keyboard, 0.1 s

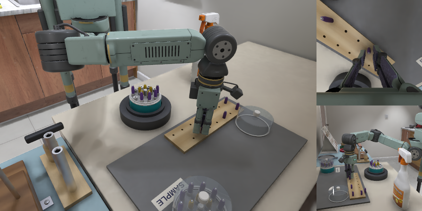R 138 406 453, 0 100 0, -19 0 -98, 20. Base. Camera 456, 1 60 80, 100 -2 0

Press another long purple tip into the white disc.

> x20
